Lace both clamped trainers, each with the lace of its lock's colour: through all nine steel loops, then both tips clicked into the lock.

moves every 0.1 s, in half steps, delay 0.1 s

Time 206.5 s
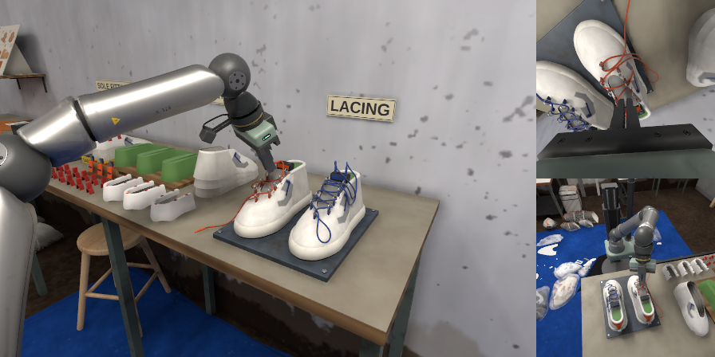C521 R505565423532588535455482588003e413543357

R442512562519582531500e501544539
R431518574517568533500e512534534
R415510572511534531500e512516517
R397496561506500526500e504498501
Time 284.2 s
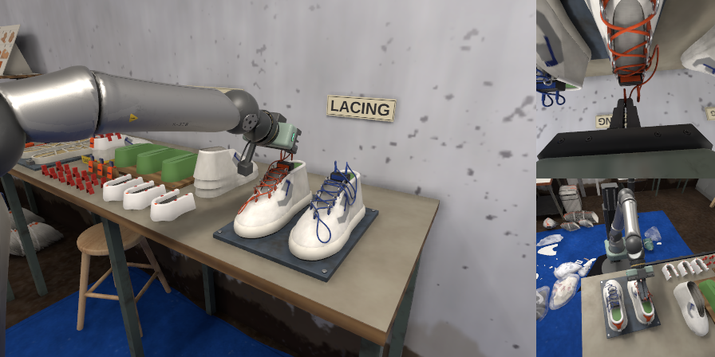C521 R519557435548550572416500555004e432522325

R493502488
R498502493
R499502498
R498502500
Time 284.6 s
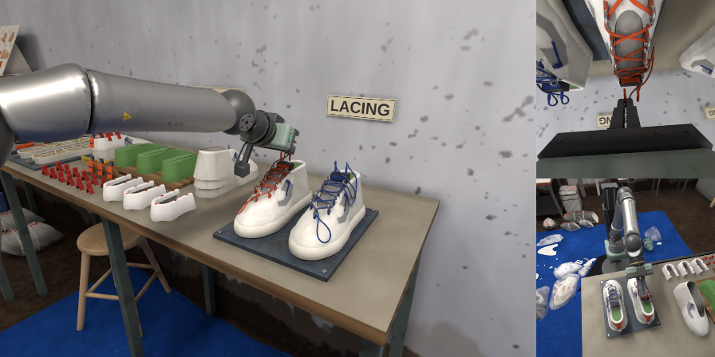C521 R518557433548550572416500555004e431521322

hold
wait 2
R500504500
R500510500
R500512500
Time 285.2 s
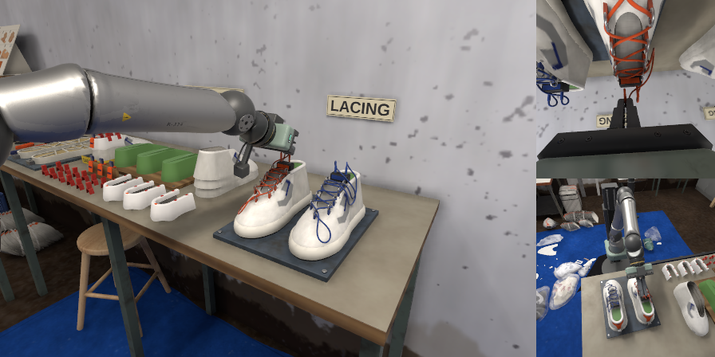C521 R518557433548550572416500555004e431520322

R500512500
R501516502
R501518502
R501518502
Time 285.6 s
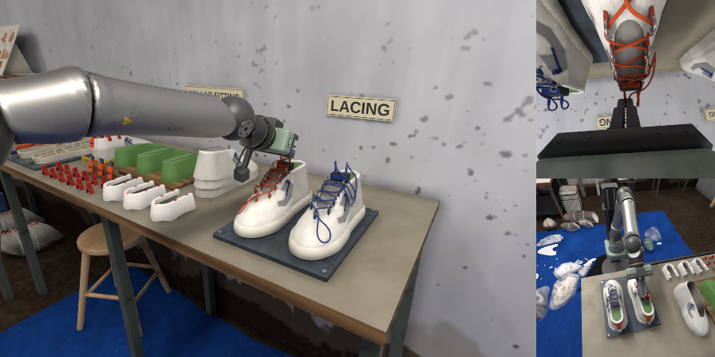C521 R518559433548549573416500555004e431520322

R501518502
R501512502
R500512502
hold
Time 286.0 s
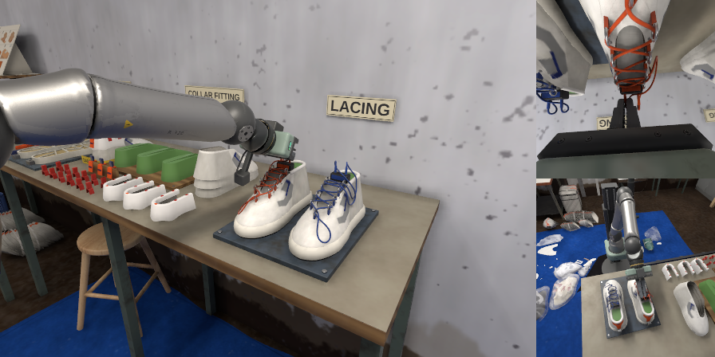C521 R518561433548549573416500555004e432520322

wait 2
R500506502500500502500
R500502500500500500510
R500500500500498500509
hold
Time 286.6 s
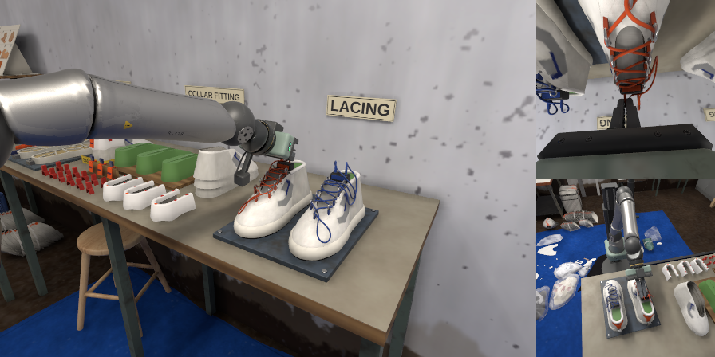C521 R518561433548548573417500555004e432520321

R500498500500500500500
R498498500
R494494490
R490490483498500501500
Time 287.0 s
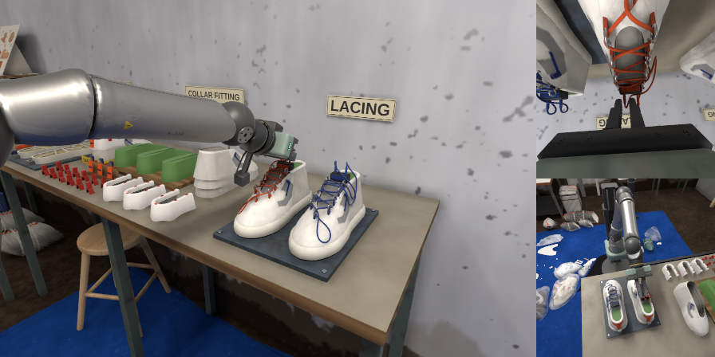C521 R517561433548548573416500555013e432520321

R487488487
R487492495
R478492507
R472494520
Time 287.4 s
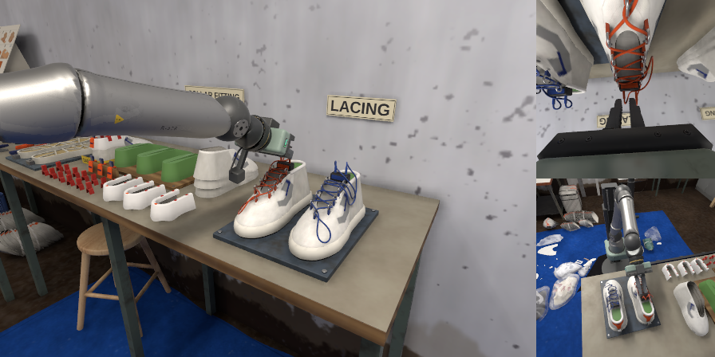C521 R515558430547549573416500555013e431519318

R484500525
R501508521498502500500
R508510518
R509510514500500500500
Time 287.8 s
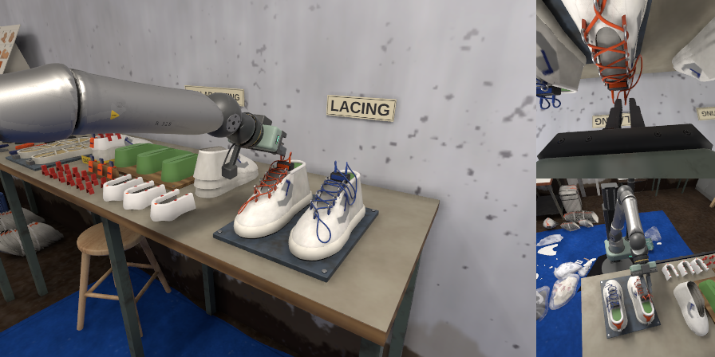C521 R512558435548550572417500555013e428520321

R508508508
hold
hold
R500500500500500500488
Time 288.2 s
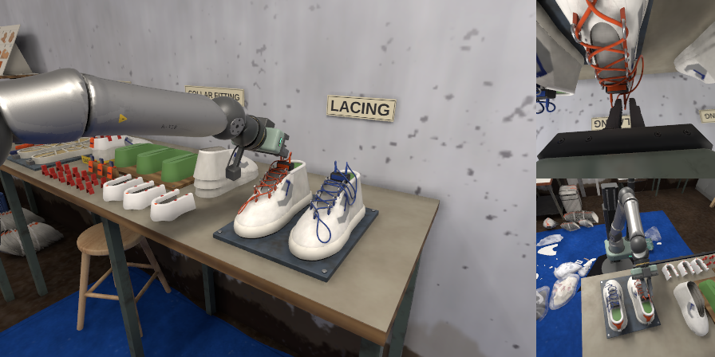C521 R513560437548550572417500555013e429521324

R500500500
hold
hold
hold
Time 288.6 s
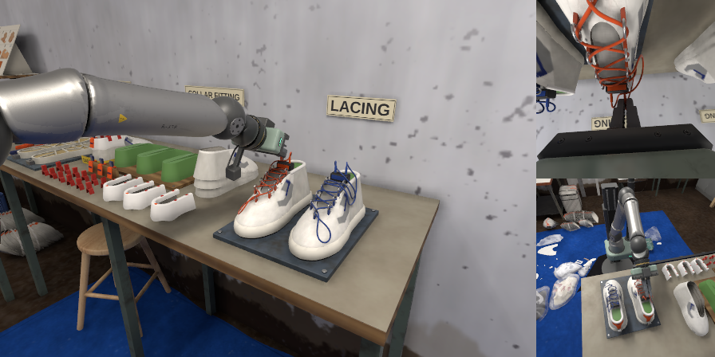C521 R513560437548550572417500555004e429521324

hold
R500508500
R500516502
R501520502
R501520502
R500512502
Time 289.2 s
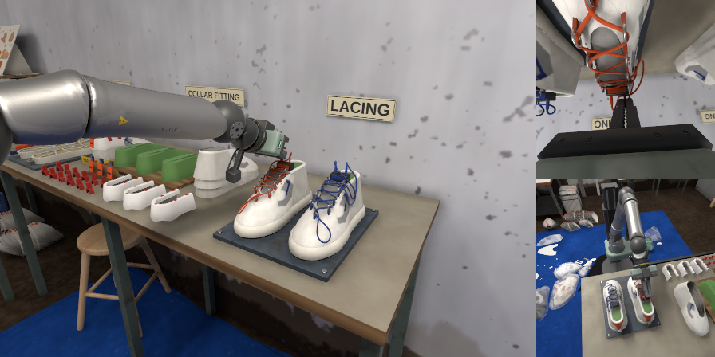C521 R513561437548549573417500555004e430521324

hold
R500514502
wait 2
R500508502500500502500
R500502500500500500510
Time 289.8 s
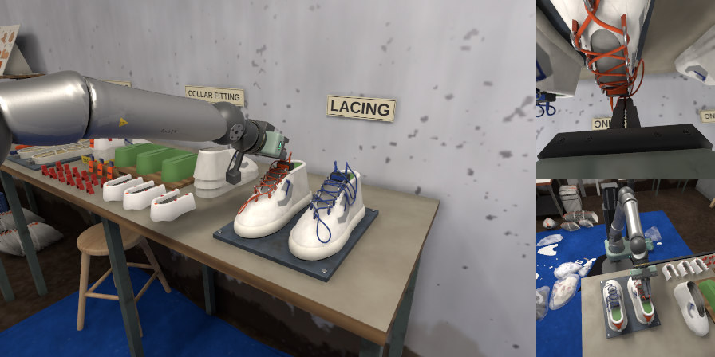C521 R513561437548548573417500555004e430521323

R500500500500500500509
R498496500
R494494492
R489488485498498501500
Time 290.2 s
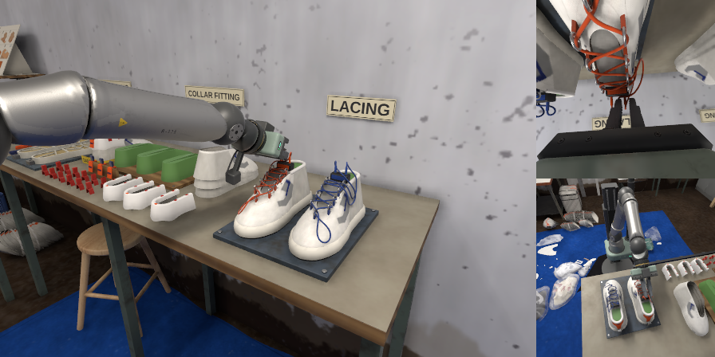C521 R513561437548548573417500555013e430521323

R485464476485498511500e483500496
R479442468471500520500e480504514
R470436456458500527500
R468440439452502529540
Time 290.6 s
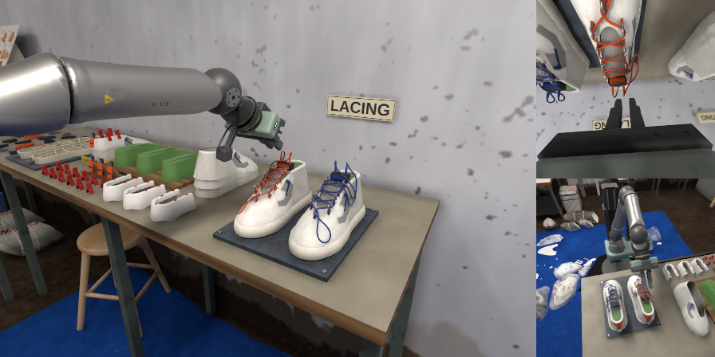C521 R509552431542563565416500554013e427521322

R461450425451502531540
R458460418453500532540
R465476424461500525540
R471490441473500518540
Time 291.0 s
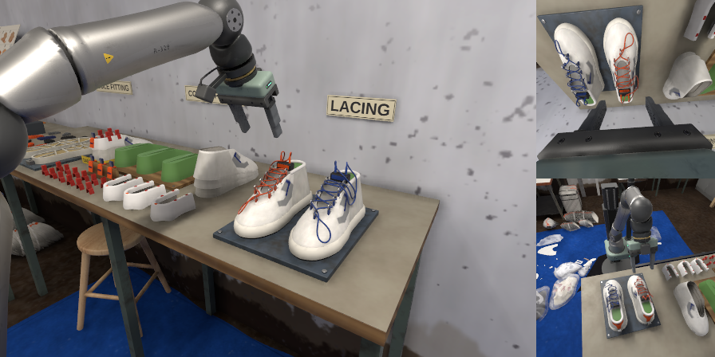C521 R500542414525589538417500555084e430523328

R483496467485500511500
R495500488
hold
hold
